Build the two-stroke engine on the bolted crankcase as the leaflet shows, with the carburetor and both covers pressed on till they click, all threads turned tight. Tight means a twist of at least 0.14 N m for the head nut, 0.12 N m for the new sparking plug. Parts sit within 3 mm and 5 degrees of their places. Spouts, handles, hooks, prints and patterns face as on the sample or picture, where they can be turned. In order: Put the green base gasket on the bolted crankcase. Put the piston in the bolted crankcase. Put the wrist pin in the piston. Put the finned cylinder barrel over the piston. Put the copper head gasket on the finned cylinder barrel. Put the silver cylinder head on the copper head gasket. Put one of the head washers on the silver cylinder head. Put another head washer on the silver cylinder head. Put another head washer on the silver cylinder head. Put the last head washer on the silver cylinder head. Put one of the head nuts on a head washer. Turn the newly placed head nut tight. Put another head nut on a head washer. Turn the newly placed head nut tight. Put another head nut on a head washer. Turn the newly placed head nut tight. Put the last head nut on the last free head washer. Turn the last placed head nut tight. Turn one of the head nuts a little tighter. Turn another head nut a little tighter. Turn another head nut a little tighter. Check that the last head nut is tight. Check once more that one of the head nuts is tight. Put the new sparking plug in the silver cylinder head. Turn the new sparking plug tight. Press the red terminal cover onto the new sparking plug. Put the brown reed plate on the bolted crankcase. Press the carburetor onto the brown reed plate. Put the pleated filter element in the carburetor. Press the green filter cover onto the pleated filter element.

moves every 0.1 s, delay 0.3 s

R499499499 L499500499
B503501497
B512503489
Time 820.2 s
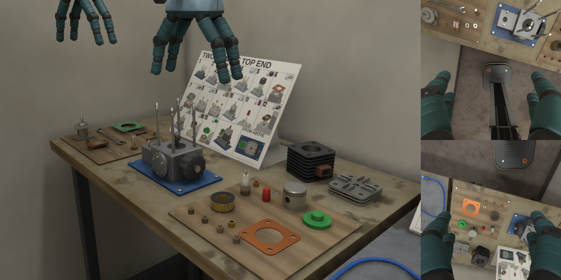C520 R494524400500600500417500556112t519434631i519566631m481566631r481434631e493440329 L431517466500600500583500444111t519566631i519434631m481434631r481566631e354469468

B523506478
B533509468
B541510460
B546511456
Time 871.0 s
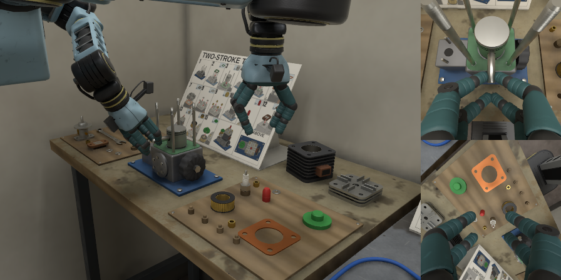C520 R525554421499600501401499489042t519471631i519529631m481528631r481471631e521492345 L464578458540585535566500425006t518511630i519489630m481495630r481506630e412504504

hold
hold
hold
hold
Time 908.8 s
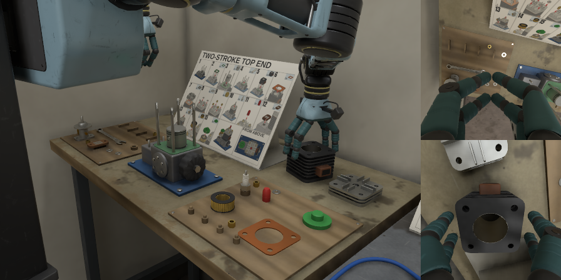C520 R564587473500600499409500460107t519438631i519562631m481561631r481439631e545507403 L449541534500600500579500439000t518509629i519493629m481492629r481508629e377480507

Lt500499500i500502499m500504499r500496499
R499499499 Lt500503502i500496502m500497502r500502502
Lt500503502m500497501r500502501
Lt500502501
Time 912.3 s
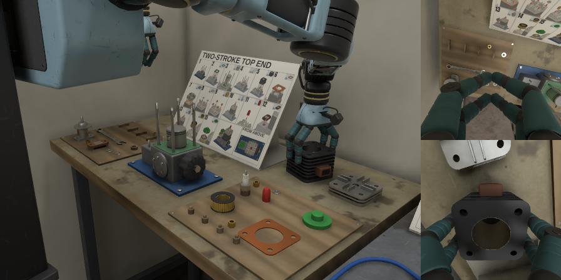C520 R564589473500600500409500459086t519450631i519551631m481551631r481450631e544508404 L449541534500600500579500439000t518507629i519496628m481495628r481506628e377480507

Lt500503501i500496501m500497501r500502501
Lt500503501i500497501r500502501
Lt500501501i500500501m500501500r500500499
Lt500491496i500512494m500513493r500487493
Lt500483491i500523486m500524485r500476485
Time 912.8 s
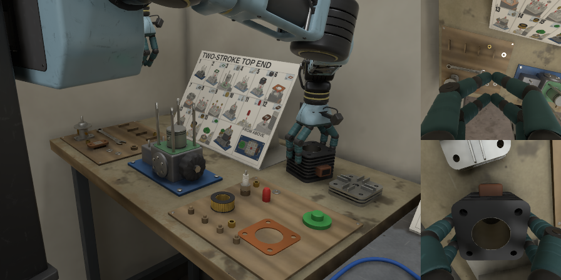C520 R564589473500600500409500459086t519450631i519551631m481551631r481450631e544508404 L449541534500600500579500439000t518509629i519493628m481492629r481508629e377480507

Lt500483490i500524484m500525484r500475484
R499496498 Lt500490495i500516491m500517490r500483490
R499492498 Lt500497498i500506497m500508496r500493496
R498483497500499500500 Lt500503501i500496501m500498501r500502501
R496472497 Lt500503501i500496501m500497501r500503501
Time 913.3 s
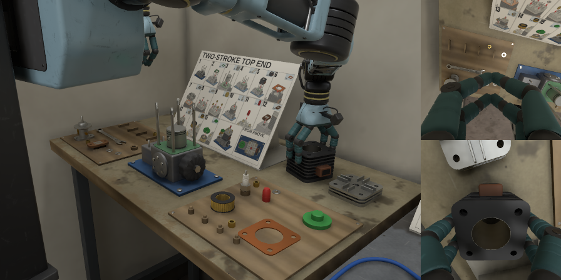C520 R564589473500600500409500459086t519450631i519551631m481551631r481450631e544508404 L449541534500600500579500439000t518506628i519496627m481495628r481505628e377480507

R490457494501498500500 Li500496501
R483442492501498500500 Lt500498500i500503500m500503499r500497499
R475436490500497500500 Lt500489496i500515493m500516492r500485492
R470435489500497500500 Lt500482491i500525485m500526484r500474484
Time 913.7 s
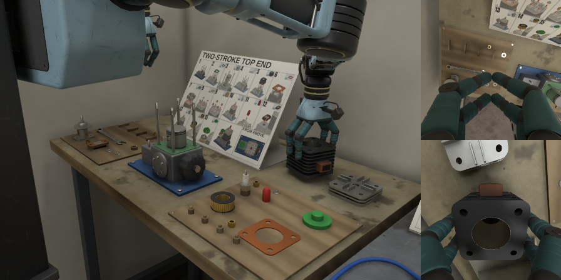C520 R564585473500600500409500459086t519450631i519551631m481552631r481450631e546507402 L449541534500600500579500439000t518509629i519493628m481493629r481508629e377480507

R464440489499496500500e509475488 Lt500486492i500521487m500522486r500478486
R459443490499495501500e506478491 Lt500493496i500512493m500512493r500487493
R454448490499495501500e504480495 Lt500499500i500502499m500503499r500497499
R450452491500495501500e502483500 Lt500503501i500496501m500497501r500503501
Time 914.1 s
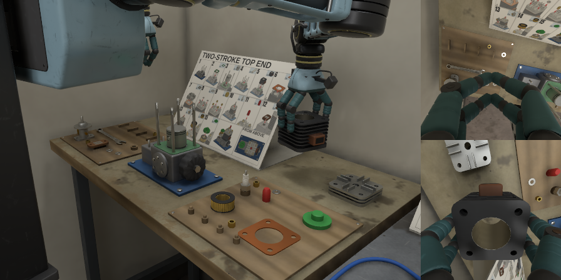C520 R556565470501600501410501456086t519450631i519551631m481552631r481450631e552499394 L449541534500600500579500439000t518506629i519496628m481495628r481506628e377480507

R446457491500495500500e500486504 Lt500503501
R443461492500494500500e498486509 Li500498501
R440465494500494501500e495487516 Lt500494497i500509496m500510495r500490495
R438470495499494501500e493489520 Lt500485493i500521489m500521488r500478488
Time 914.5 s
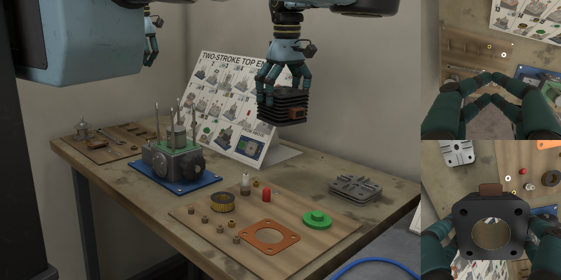C520 R540549467500600500413501451086t519450631i519551631m481552631r481450631e554492391 L449541534500600500579500439000t518508629i519494628m481493629r481508629e377480507

R436474497499494501500e490492525 Lt500483491i500525485m500525484r500475484
R435478498499494501500e487492530 Lt500489495i500516491m500517490r500483490
R434482500500495501500e483494534 Lt500496498i500506496m500508496r500492496
R433485502500495500500e479494537 Lt500503501i500496501m500498501r500502501
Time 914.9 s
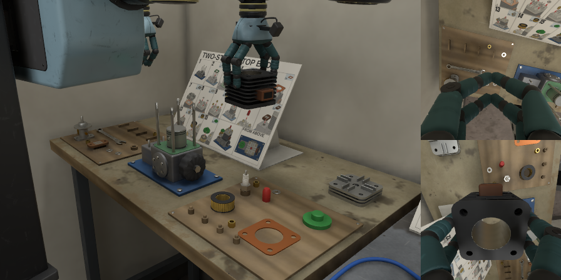C520 R520539465500600500416501445086t519450631i519551631m481552631r481450631e553488394 L449541534500600500579500439000t518507628i519496627m481495628r481505628e377480507

R434489505500495500500e474496541 Lt500503501m500498501r500503501
R434492508500495500500e470495541 Li500497501m500498501
R437497513500496501500e466498541 Lt500498500i500503500m500503499r500497499
R442501518500497501500e463501539 Lt500489496i500515493m500515492r500484492
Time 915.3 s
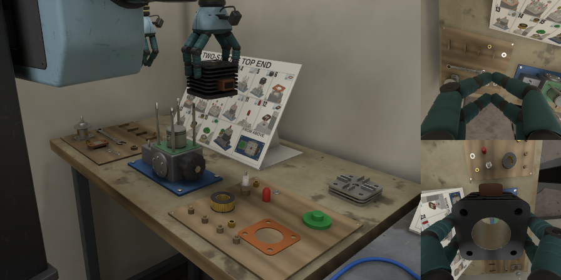C520 R498534465501600500420501440086t519450631i519551631m481552631r481450631e548486405 L449541534500600500579500439000t518508629i519494628m481493629r481507628e377480507

R458505521500497501500e466501531 Lt500482491i500525485m500525484r500474484
R476507521 Lt500486492i500521487m500522486r500478486
R492505517 Lt500493496i500512493m500513493r500487493
R502503511 Lt500499500i500502499m500503499r500497499
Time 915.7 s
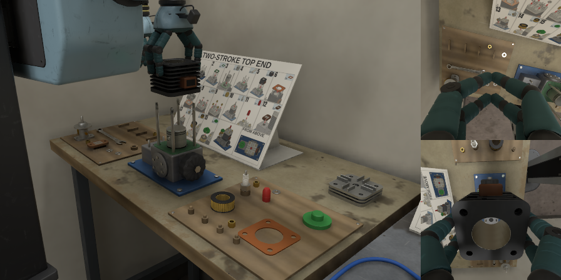C520 R477534471500600499423500436086t519450631i519551631m481552631r481450631e536485419 L449541534500600500579500439000t518507629i519496628m481495628r481506628e377480507

R505501505 Lt500503501i500497501m500498501r500503501
Lt500503501i500497501m500498501
hold
Lt500494497i500509496m500509495r500491495
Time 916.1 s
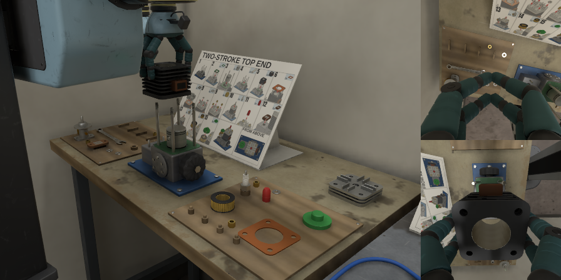C520 R474537477500600499424500435086t519450631i519551631m481552631r481450631e530486424 L449541534500600500579500439000t518508629i519495628m481494629r481506628e377480507

Lt500485493i500520489m500520488r500479488
Lt500482490i500524484m500525483r500475484
Lt500489495i500516491m500517490r500483491
Lt500496498i500506496m500508496r500493496
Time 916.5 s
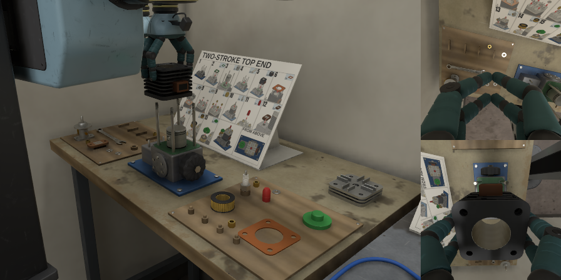C520 R474538477500600500424500435086t519450631i519551631m481552631r481450631e530486424 L449541534500600500579500439000t518508629i519495628m481494628r481506628e377480507

R500495497 Lt500503501i500497501m500498501r500503501
R500495497 Lt500503501i500496501m500497501r500503501
Li500497501
Lt500498500i500503499m500502499r500498499
Lt500489495i500515492m500515491r500485492
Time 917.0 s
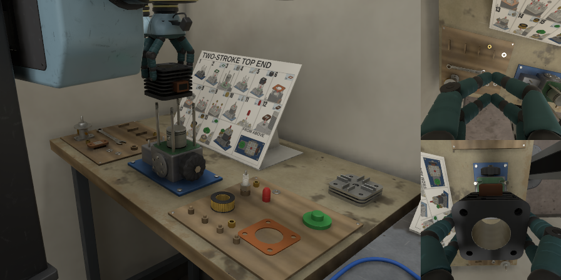C520 R474538477500600500424500435086t519450631i519551631m481552631r481450631e530486424 L449541534500600500579500439000t518508629i519494628m481493629r481507628e377480507

Lt500482491i500525485m500526484r500475485
Lt500485492i500521487m500522486r500478487
Lt500493497i500511494m500512494r500488494
Lt500499499i500502499m500503499r500498499
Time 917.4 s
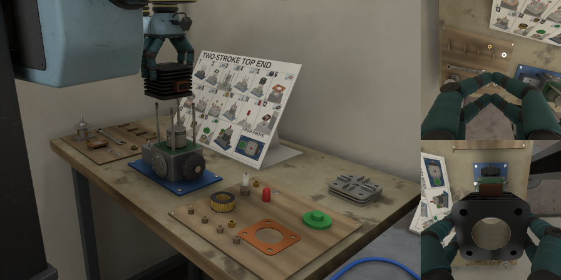C520 R474538477500600500424500435086t519450631i519551631m481552631r481450631e530486424 L449541534500600500579500439000t518507629i519496627m481495627r481505627e377480507

Lt500503502i500496502m500497502r500503502
Lt500503501
hold
Lt500493497i500510495m500511495r500489495
Lt500484492i500521487m500522487r500478487
Lt500483490i500524484m500525483r500475483
Lt500488493i500518489m500519488r500481488
Lt500495498i500508496m500510495r500491495
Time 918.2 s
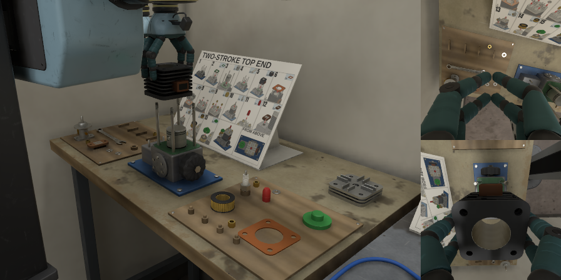C520 R474538477500600500424500435086t519450631i519551631m481552631r481450631e530486424 L449541534500600500579500439000t518509629i519494628m481493629r481507629e377480507

Lt500502501i500499501m500499500r500501500
Lt500504502i500496502m500497501r500503501
Lt500503501
Lt500501500i500499500m500501500r500499500
Lt500491495i500512493m500513493r500487493
Lt500483491i500523485m500524485r500476485
Lt500483491i500523485m500524484r500475484
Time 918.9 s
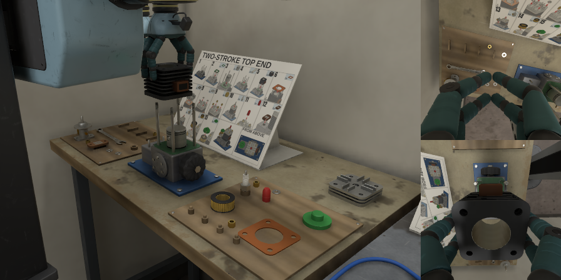C520 R474538477500600500424500435086t519450631i519551631m481552631r481450631e530486424 L449541534500600500579500439001t518510630i519493629m481492629r481508629e377480507

Lt500490496i500514492m500516491r500484491
Lt500497499i500505498m500507497r500493497
R501496497 Lt500504502i500496502m500497501r500503501
R502496495 Lr500503501
R504496493
R506497490 Lt500495498i500506497m500506497r500494497
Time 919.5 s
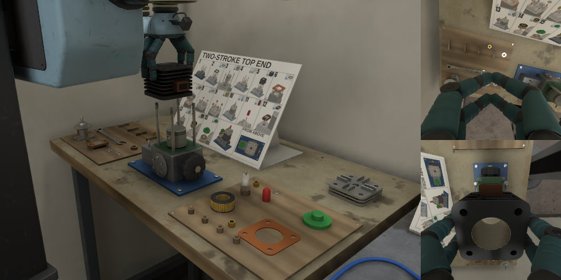C520 R474538477500600500424500435086t519450631i519551631m481552631r481450631e530486424 L449541534500600500579500439000t518507629i519495627m481494628r481506628e377480507

R507497488 Lt500487494i500518490m500518490r500482490
R508498487 Lt500482490i500525484m500525484r500475484
R508499488 Lt500488494i500518490m500518489r500482489
R507501489500500499500 Lt500495498i500508496m500509496r500491496
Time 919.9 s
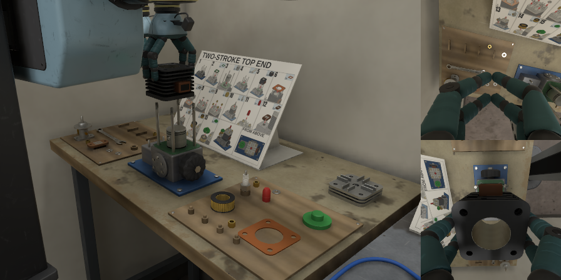C520 R476538475500600500424500435086t519450631i519551631m481552631r481450631e532486423 L449541534500600500579500439000t518508629i519495628m481494628r481507628e377480507

R505501492 Lt500501501i500499501m500499501r500501501
R502501495 Lt500503501i500496501m500497501r500503501
Li500497501r500503501
Lt500501500i500499500m500500499r500501500
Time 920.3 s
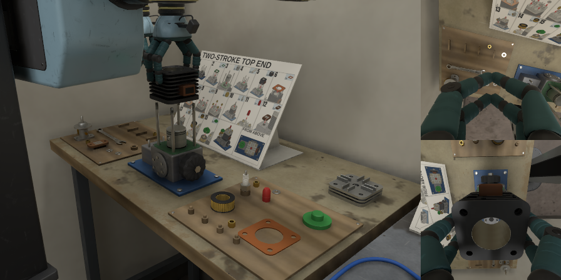C520 R479539472500600500424500435086t519450631i519551631m481552631r481450631e535487420 L449541534500600500579500439000t518507629i519496627m481495628r481506628e377480507

Lt500491496i500512494m500513494r500487494
Lt500483491i500523486m500524485r500476485
Lt500484491i500523486m500523485r500476485
Lt500491496i500513493m500514493r500485492
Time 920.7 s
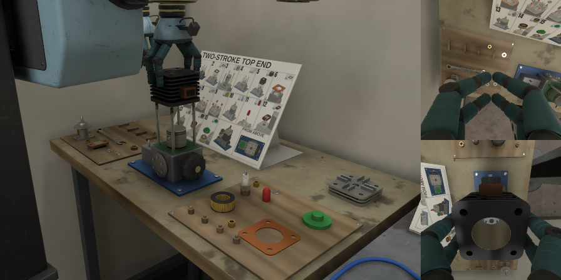C520 R479540471501600500424500435086t519450631i519551631m481552631r481450631e535487420 L449541534500600500579500439000t518509630i519493628m481493628r481508629e377480507

Lt500498499i500503498m500504498r500495498
R500497498 Lt500503502i500496502m500497502r500502502
R500498498 Lt500503501r500502501
R500499498 Lm500498501
R500500498 Lt500495498i500508497m500507496r500493496
R500500498 Lt500486493i500519489m500519488r500481488
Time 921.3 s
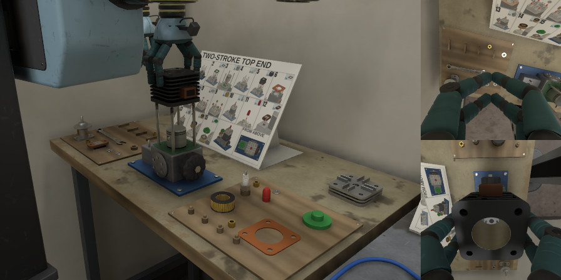C520 R479540471501600500424500435086t519450631i519551631m481552631r481450631e535487420 L449541534500600500579500439000t518509630i519494628m481493629r481507629e377480507

R500500498 Lt500482490i500525483m500525483r500475483
R500501497 Lt500489494i500517490m500517490r500483490
R500502497 Lt500496498i500507496m500508496r500492496
R500503497 Lt500502501i500497501m500498501r500502501
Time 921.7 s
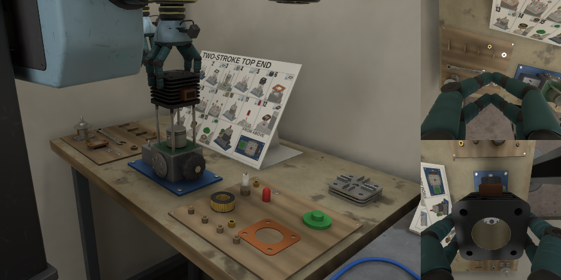C520 R479541471501600500424500435086t519450631i519551631m481552631r481450631e535488420 L449541534500600500579500439000t518507629i519496628m481495627r481506627e377480507

R500503498 Lt500503502i500496502m500497502r500503502
R500503498 Lt500503501i500497501m500497501r500503501
R500502498 Lt500500499i500501500m500501500r500499500
R500503498 Lt500490496i500514493m500514493r500486493
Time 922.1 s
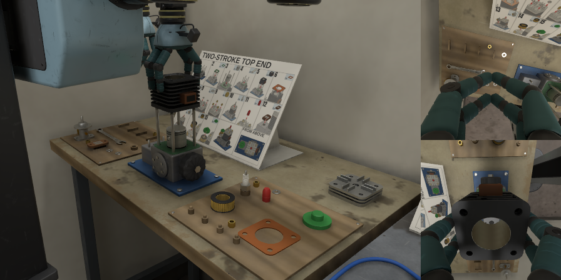C520 R479544471501600500424500435086t519450631i519551631m481552631r481450631e535489420 L449541534500600500579500439000t518508629i519494628m481493628r481507628e377480507

R500503498 Lt500483491i500524485m500525485r500475485
R500503498
R500503498 Lt500492497i500512493m500513493r500487493
R499503498 Lt500499500i500503499m500503498r500496498
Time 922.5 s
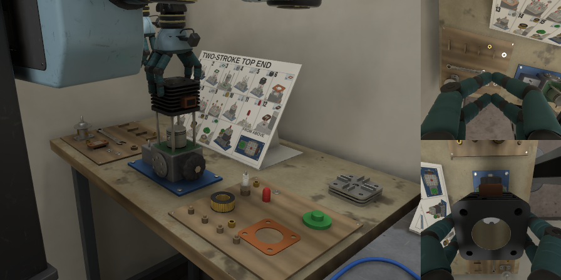C520 R479546471501600500424500435086t519450631i519551631m481552631r481450631e535490419 L449541534500600500579500439000t518507629i519496628m481495628r481506628e377480507

R499503498i499456494m499456494r499543494 Lt500504501i500496501m500497501r500503501
R500503498i499456494m499456494r499543494 Lt500503501i500496501
R500503498i499456494m499456494r499543494
R500503498i499456494m499456494r499543494 Lt500494498i500508496m500509496r500492496
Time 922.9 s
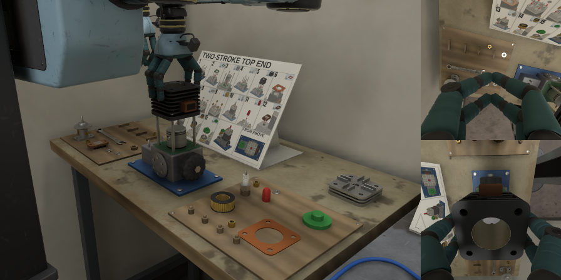C520 R479549471501600500424500435086t519450631i519551631m481552631r481450631e535491420 L449541534500600500579500439000t518508629i519495628m481494628r481506628e377480507

R500503498i499456494m499456494r499543494 Lt500486493i500520489m500520489r500480489
R500503498i499456494m499456494r499543494 Lt500482490i500525484m500525483r500474483
R500503498i499456494m499456494r499543494 Lt500488494i500517490m500518489r500482489
R500503498i499456494m499456494r499543494 Lt500495498i500508497m500509496r500491496
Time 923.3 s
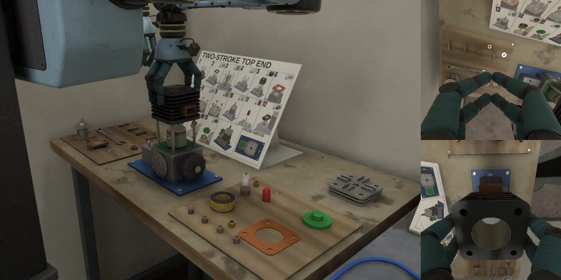C520 R479551471501600500424500435086t519450631i519551631m481552631r481450631e535492420 L449541534500600500579500439000t518507629i519495628m481494628r481507628e377480507

R500503498i499456494m499456494r499542494 Lt500502501i500498501m500499501r500501501
R500503498i499456494m499456494r499542494 Lt500503501i500496501m500497501r500503501
R500503498i499456494m499456494r499543494 Li500497501
R500503498i499456494m499456494r499543494 Lt500499500i500501500m500501499r500498499
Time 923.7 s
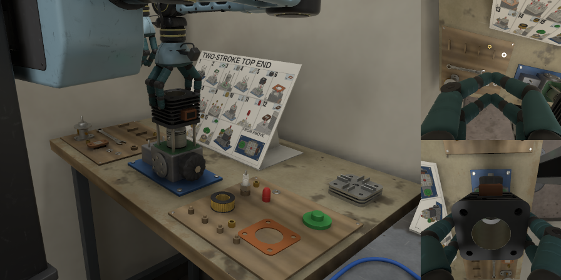C520 R479554471501600500424500435086t519450631i519551631m481552631r481450631e535493419 L449541534500600500579500439000t518507629i519496628m481495628r481506628e377480507

R500503498i499456494m499456494r499542494 Lt500491495i500514493m500514492r500485492
R500503498i499456494m499456494r499542494 Lt500483491i500524485m500525485r500475485
R500503497i499456494m499456494r499542494 Lt500485492m500523486
R500503498i499456494m499456494r499542494 Lt500492497i500512493m500514493r500487493
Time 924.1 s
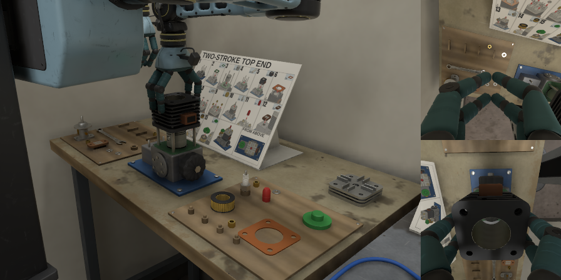C520 R479556471500600500424500435086t519450631i519551631m481552631r481450631e535494419 L449541534500600500579500439000t518509629i519494628m481493628r481507628e377480507

R500503498i499456494m499456494r499542494 Lt500499500i500502499m500504499r500496499
R499503498i499456494m499456494r499542494 Lt500503502i500496502m500498502r500503502
R499503498i499456494m499456494r499542494 Lt500503501m500498501
R500505498i499456494m499456494r499542494
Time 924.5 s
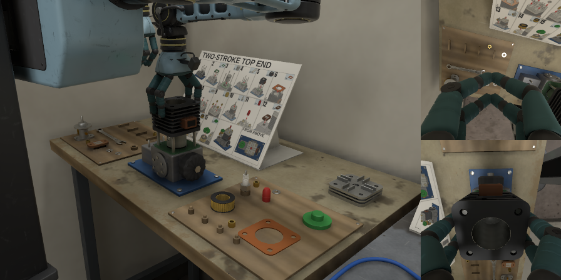C520 R479558471501600500424500435086t519450631i519551631m481552631r481450631e535495419 L449541534500600500579500439000t518507628i519496627m481495628r481506628e377480507

R500507498i499456494m499456494r499543494 Lt500495497i500508496m500508495r500492495
R500508498i499456494m499456494r499543494 Lt500486493i500519489m500520488r500480488
R500508498i499456494m499456494r499542494 Lt500482491i500525484m500525483r500475483
R500508498i499456494m499456494r499542494 Lt500489494i500517490m500517489r500482489
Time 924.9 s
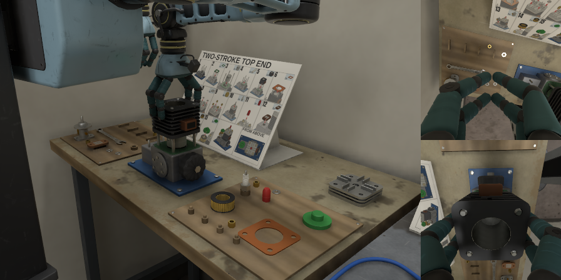C520 R479560471501600500424501435086t519450631i519551631m481551631r481450631e534496419 L449541534500600500579500439001t518510630i519493629m481493629r481508629e377480507

R500508498i499456494m499456494r499542494 Lt500496498i500507496m500508496r500492496
R500508498i499456494m499456494r499542494 Lt500503502i500498501m500498501r500501501
R500507498i499456494m499456494r499542494 Lt500503502i500496502m500497502r500503502
R500507498i499456494m499456494r499542494 Li500497501m500497501r500502501
